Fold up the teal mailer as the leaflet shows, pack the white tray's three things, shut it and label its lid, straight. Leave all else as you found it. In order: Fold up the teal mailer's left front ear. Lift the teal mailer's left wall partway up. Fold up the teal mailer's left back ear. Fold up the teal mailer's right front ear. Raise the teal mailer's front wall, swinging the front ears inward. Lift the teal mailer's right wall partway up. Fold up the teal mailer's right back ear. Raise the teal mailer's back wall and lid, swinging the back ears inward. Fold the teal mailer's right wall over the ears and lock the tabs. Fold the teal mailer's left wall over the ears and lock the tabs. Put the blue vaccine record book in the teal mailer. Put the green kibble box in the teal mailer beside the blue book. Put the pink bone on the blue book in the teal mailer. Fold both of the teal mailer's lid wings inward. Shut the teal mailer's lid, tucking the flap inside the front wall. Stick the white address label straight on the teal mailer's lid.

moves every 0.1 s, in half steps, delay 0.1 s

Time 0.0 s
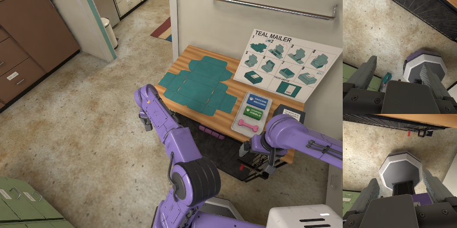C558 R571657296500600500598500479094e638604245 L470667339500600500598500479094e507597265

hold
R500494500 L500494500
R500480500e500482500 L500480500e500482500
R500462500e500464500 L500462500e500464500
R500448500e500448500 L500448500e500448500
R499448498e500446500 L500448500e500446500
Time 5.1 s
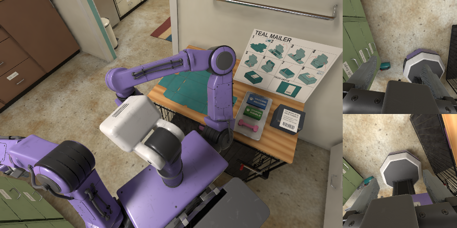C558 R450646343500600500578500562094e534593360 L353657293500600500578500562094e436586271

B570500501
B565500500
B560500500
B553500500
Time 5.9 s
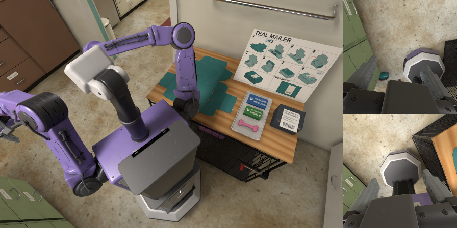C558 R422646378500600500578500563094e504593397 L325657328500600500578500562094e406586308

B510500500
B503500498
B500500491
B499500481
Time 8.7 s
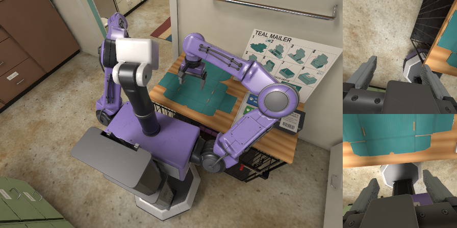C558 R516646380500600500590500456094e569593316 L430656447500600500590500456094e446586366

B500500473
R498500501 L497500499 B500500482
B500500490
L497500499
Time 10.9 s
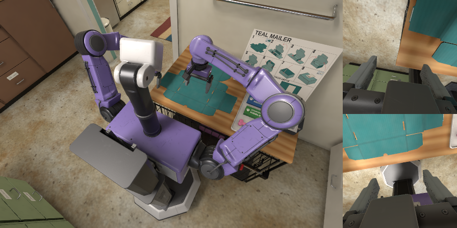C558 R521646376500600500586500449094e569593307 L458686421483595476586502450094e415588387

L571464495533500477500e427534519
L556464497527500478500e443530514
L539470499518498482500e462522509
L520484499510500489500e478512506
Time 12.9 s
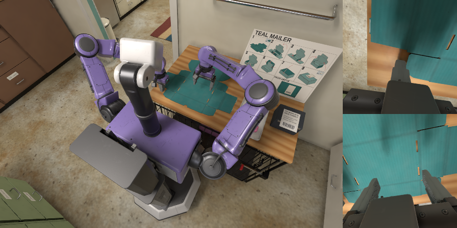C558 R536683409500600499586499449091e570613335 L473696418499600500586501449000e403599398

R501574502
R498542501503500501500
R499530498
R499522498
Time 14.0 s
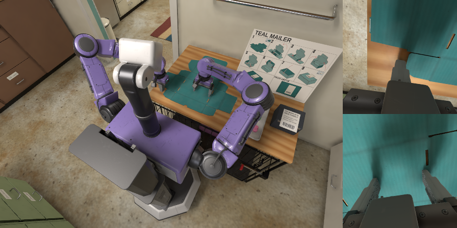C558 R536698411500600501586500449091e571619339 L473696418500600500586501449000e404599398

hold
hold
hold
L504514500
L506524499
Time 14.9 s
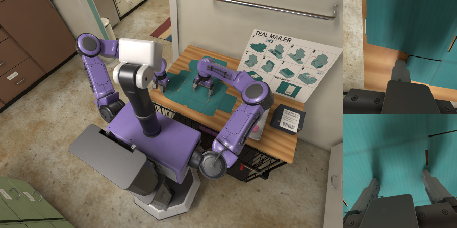C558 R536698411500600501586500449091e571619339 L474699418499600501586501449000e406599399

L510492497
R501522497 L510478497
L512466497
L513460496
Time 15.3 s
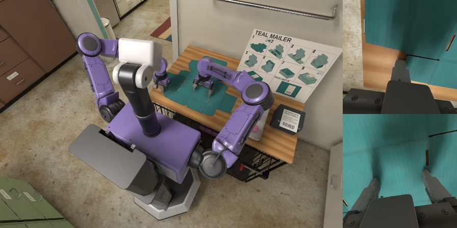C558 R536698411500600501586500449091e571619339 L474698417499600501586502449000e407598399

L519456493
L526452490e498490486
L539452484
L547456477
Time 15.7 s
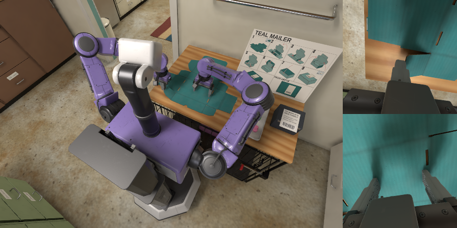C558 R536698411500600501586500449091e571619339 L476690416499600501586501449000e406596396

L559464471499500498500
R500522500 L567476468
L573498463e560488500
L573518463
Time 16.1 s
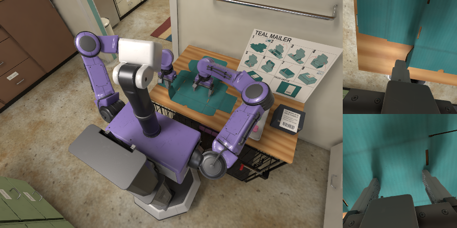C558 R536698411500600501586500449091e571619339 L485683411499600500586501449000e412593393

L565548469
L550570476
L532576484
L515572495e541518520
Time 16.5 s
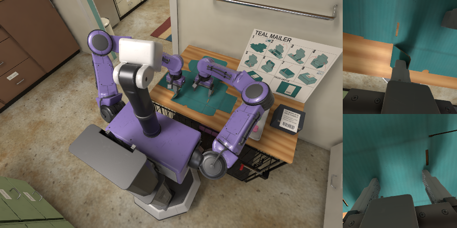C558 R536698411500600500586500449091e571619339 L496689404499600500586501449000e425592394

L504550500e519516517
L500516504
L487464511
L469420519
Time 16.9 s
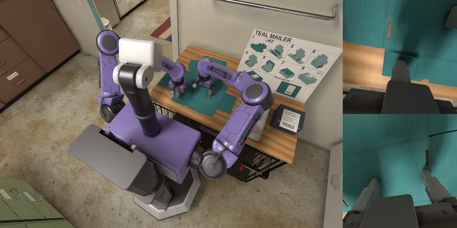C558 R536698411500600501586500449091e571619339 L498697403500600500586500449000e430595397

L449394531
L435400545e401492479
L433438577e416512501
L435476609e435528522
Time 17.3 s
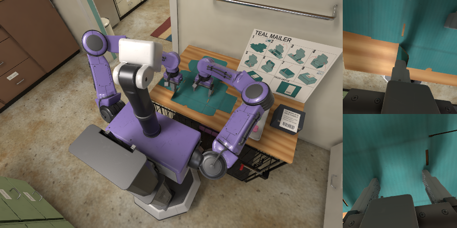C558 R536698411500600501586500449091e571619339 L491682408500600500586500449000e416592393

L434502631e456536532
L435512638e465540537
L436526635
L440544629
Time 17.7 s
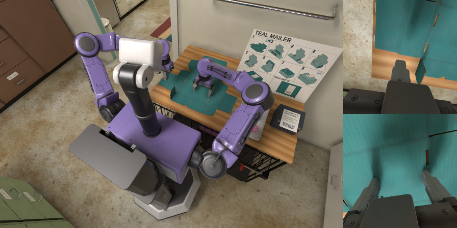C558 R536698411500600500586500449091e571619339 L479679428500600500586500449000e406597398

L450578608
L463600584e502552546
L479584548e503540534
hold
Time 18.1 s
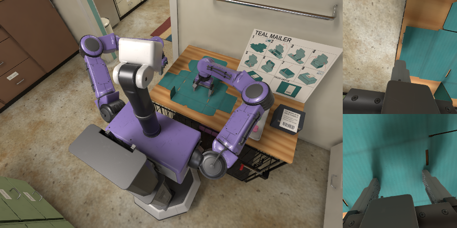C558 R536698411500600500586500449091e571619339 L470690448500600499586500449000e405606405

L499512507
hold
hold
L502502504
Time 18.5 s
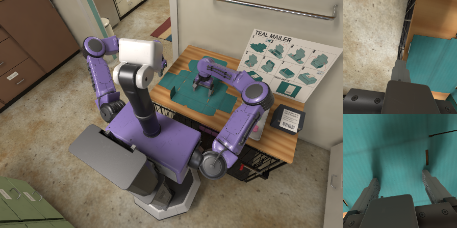C558 R536698411500600500586500449091e571619339 L469695450500600500586500449000e405608407

L502504504
L504516503
L503530501
L505530497
L507518497
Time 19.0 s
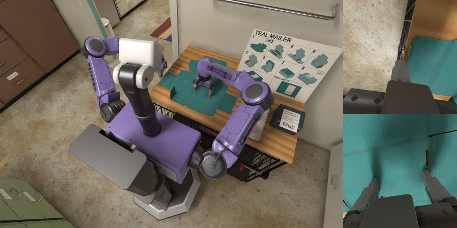C558 R536698411500600500586500449091e571619339 L469698450500600500586500449000e406609408

L510506497
L510502497
L508490498
L506476499
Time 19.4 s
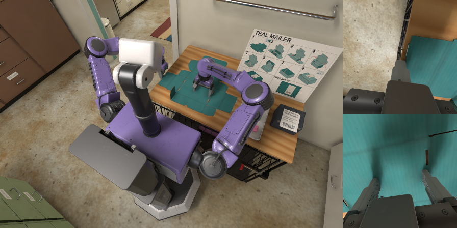C558 R536698411500600500586500449091e571619339 L470699449499600500586501449000e407609408

L510458497
L515446495e496484487
L522442491
L531444485
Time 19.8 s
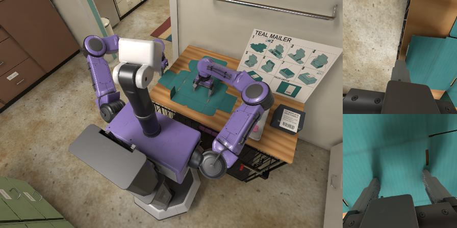C558 R536698411500600500586500449091e571619339 L471692449499600500586501449000e407607407

R502522499 L541454480
L549466477
L552482475
L549490477
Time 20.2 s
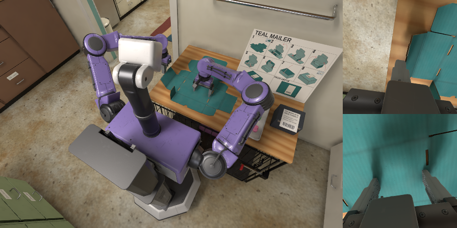C558 R536698411500600500586500449091e571619339 L477683445499600500586501449000e410603404

L535488485
L516480497e501498497
L494460510
L485448520
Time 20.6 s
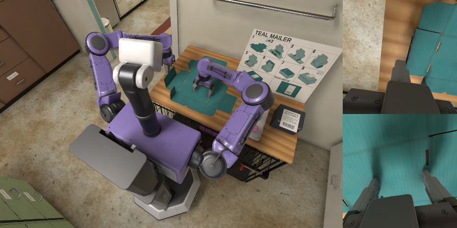C558 R536698411500600500586500449091e571619339 L482680442499600500586501449000e414601403

R500522500 L512458543
L552482566
L583506584
L588522586e608548544
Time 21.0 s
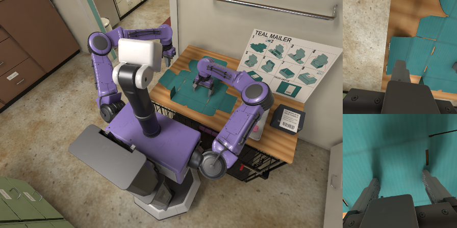C558 R536698411500600501586500449091e571619339 L486673450500600500586500449000e416601404

L572552572e589558542
L552584553e565560538
L531612532e539554530
L514616515e519546526
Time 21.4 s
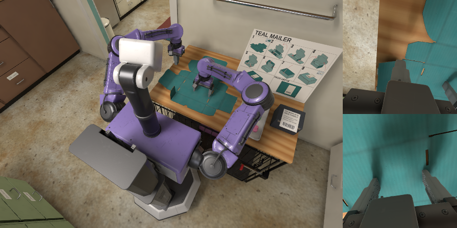C558 R536698411500600500586500449091e571619339 L498683462499600499586500449000e433610411

L503586505e505528515
hold
L501512502
hold
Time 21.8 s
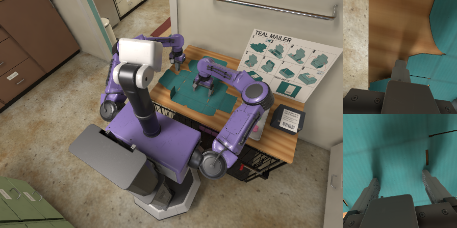C558 R536698411500600500586500449091e571619339 L499696463499600500586500449000e436616414

hold
hold
hold
L502506504
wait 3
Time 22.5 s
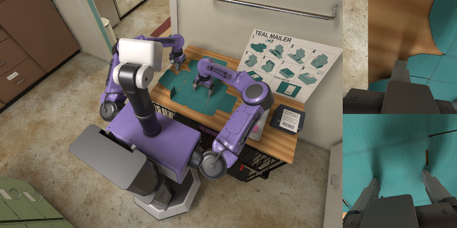C558 R536698411500600500586500449091e571619339 L499696463500600500586500449000e436616414

L504516498
L505528497
L507528497
L510516497
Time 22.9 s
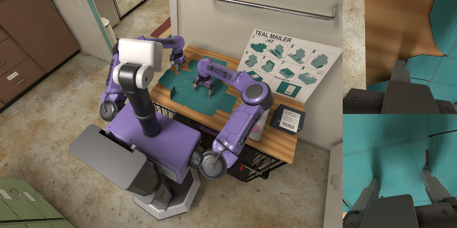C558 R536698411500600500586500449091e571619339 L499699462500600500586501449000e436617414

L510506497
L512504497
L510494497
R502522499 L510482497
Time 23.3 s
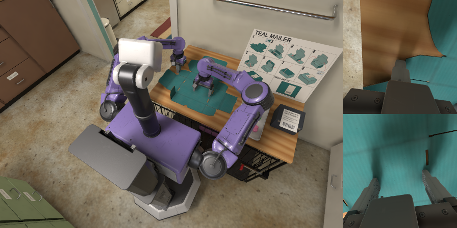C558 R536698411500600500586500449091e571619339 L500699461499600500586501449000e437617414

L510468497
L512462497
L519456493
L527452487
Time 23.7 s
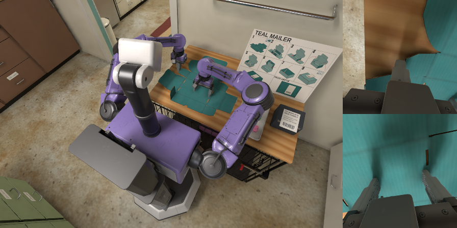C558 R536698411500600500586500449091e571619339 L501694461499600500586501449000e438615413

L538452482
L547458477
L559468470e532496487
L568480465e539502488
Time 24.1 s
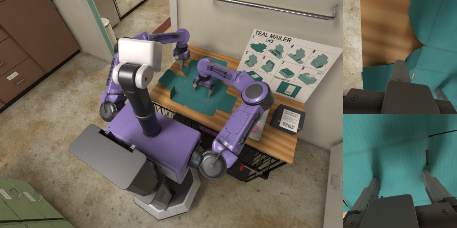C558 R536698411500600501586500449091e571619339 L507685458499600500586501449000e441612410

R500522500 L573498463
L573520463
L564544467
L550566474
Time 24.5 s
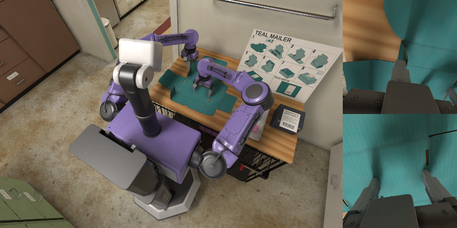C558 R536698411500600500586500449091e571619339 L519684451499600500586501449000e448613408

L531578485
L515576495
L505552502
R501516497 L498518505
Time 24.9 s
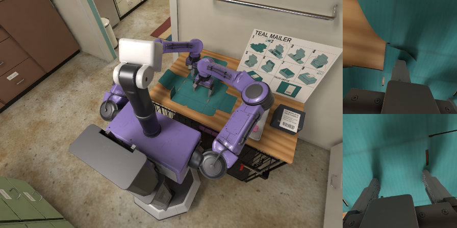C558 R536698411500600500586500449091e571619339 L524697447499600500586501449000e455618408

R505480487e510490484 L484466512
R511440472498500501469e518470463 L468424522
R523418442e535456434 L447392532500498500500
R534424413500500500460e547454413 L439390525500506500500e445460500
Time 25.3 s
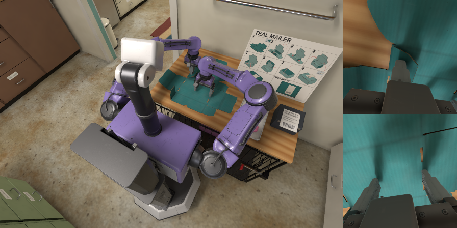C558 R537693408500600500586500449073e572617336 L521690450499600500586500449000e452616408

R545450392500500500470e557466397 L455418489500542500500e442464499
R552470386500500500460e559478387 L486448443500586500517e447470497
R555486383498500501470e558494385 L511474404500616500500e461476497
R554504381e555508389 L522488389501626502539e474490501
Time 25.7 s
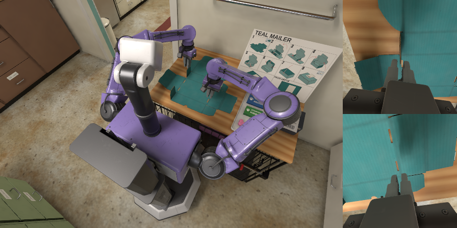C558 R545684390500600501586500449000e581610319 L515676446500600500566500425017e442609407

R549538394e552528404 L529506390499626503500e487504506
R542566413e544540426 L532524396498628501539e498518514
R527558445 L530550410498626501500e504534522
R512532474 L523572429498620501500e508546530
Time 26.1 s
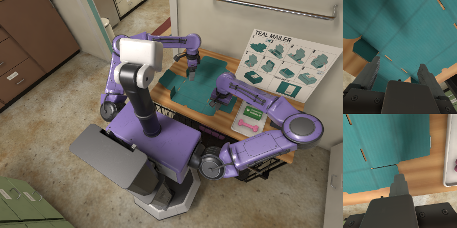C558 R553691372500600501586501449000e591614301 L519677427500600500494500400086e439608408

L512594456498582501500e510552531
L505602478e510548526
R500500500 L501588493499510498500
L499562498
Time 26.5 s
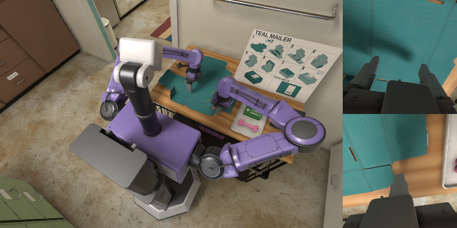C558 R554693370500600500586500449000e592616299 L522693419499600500450499414086e441617413

L500540500
L499532498
L500526500
hold
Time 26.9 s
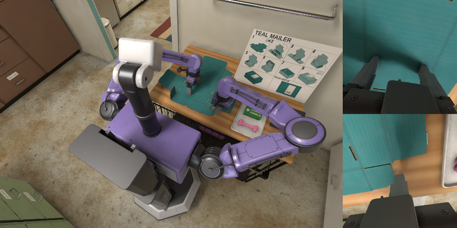C558 R553692370500600500586500449000e592616299 L522699419500600500449500414086e441620415

hold
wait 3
R504502505
hold
hold
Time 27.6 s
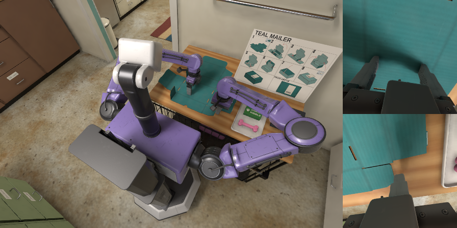C558 R553693370500600500586500449000e592616299 L522699419500600500449500414086e441620415

R503502505
R502502504
R502502504
hold
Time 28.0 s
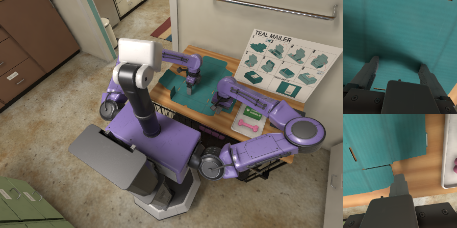C558 R554693370500600500586500449000e592616299 L522699419500600500449500414086e441620415

R502508504
R499520503
R497534504
R497540504
R496534506
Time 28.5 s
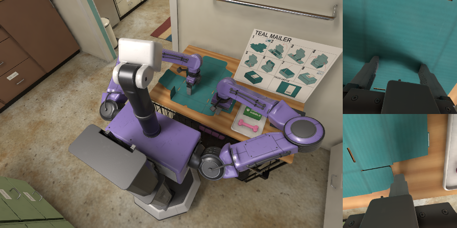C558 R553695370500600500586500449000e592617300 L522699419500600500449500414086e441620415

R495520507
R493508508
R491506509500500500500
R493498508e498502505
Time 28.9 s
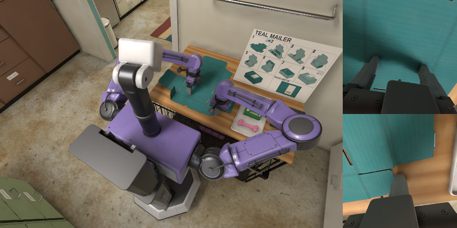C558 R553699371500600500586500449000e592617302 L522699419500600500449500414086e441620415

R495486507e499500498
R493474508
R493464508
R487458511
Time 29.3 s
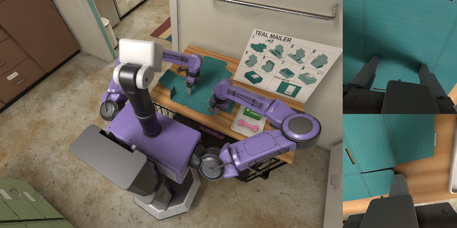C558 R552697371501600499586499449000e592617303 L522699419500600500449500414086e441620414

R480454514
R470452521
R461454525
R451460532e474476533
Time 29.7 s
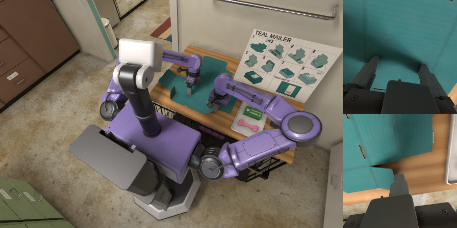C558 R549689373501600500586499449000e589612303 L522699419500600500449500414086e441620414

R440472538e471478545
R434488543e465482557
R429508545e461486566
R434534543e462498569
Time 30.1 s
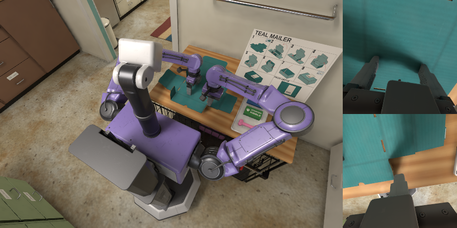C558 R540682378501600500586499449000e583607310 L522699419500600500449500414086e441620415

R444554536e471510565
R463572524
R480578514
R495564507
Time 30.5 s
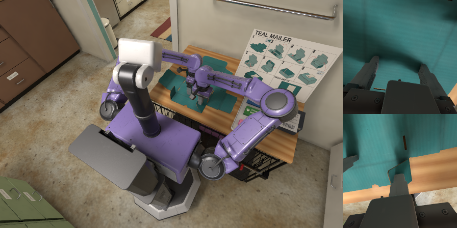C558 R529690385501600500586499449000e578608322 L522699419500600500449500414086e441620414

hold
R510488497
R524442491e516484459
R545406478e524476431
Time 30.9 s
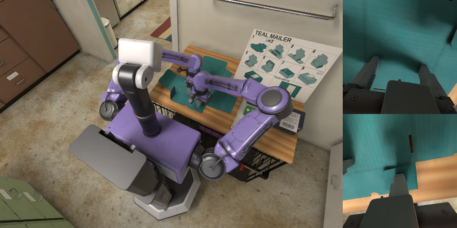C558 R528697385500600500586500449000e577610325 L522699419500600500449500414086e441620415

R560392469e531478412
R547416455
R505450442
R467492436
